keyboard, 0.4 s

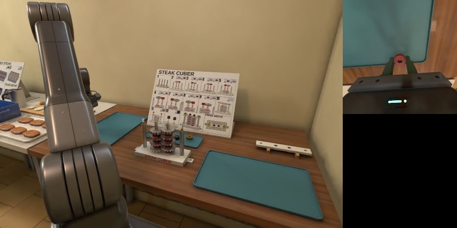R -401 398 898, 1 100 0, -39 0 -92, 32. Base. Camera 443, 0 37 93, 100 1 0

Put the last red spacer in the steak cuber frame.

> d67 r45 s40 x12
